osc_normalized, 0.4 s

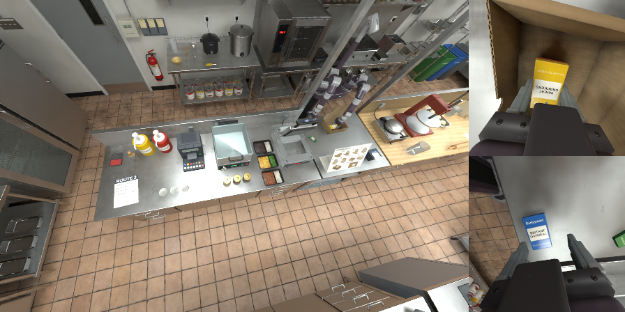R 309 -300 73, 1 3 -100, 100 5 1, 80. L 437 -11 42, 0 0 -100, -100 -6 0, 54. Base. Camera 1306 -1551 1540, -41 14 -90, 21 98 6

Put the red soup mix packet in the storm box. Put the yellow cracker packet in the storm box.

[-0.059, -0.018, -0.021, -0.017, -0.007, 0.008, -0.76, -0.001, 0.002, -0.039, 0.000, 0.000, 0.000, -0.02, 0.000, 0.000, 0.000]
